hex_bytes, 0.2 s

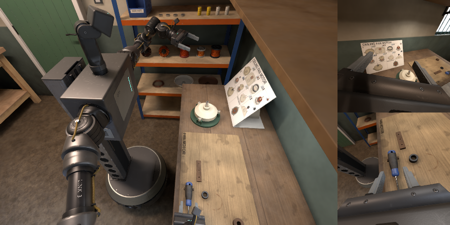R 52 758 172, 9 64 76, 99 0 -12, 50. L 125 421 958, 85 22 -48, -52 13 -85, 110. Base. Camera 1628, -3 73 68, 100 4 0

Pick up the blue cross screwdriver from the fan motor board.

7B58028EF8098027F48C0800800800800800800000800800800
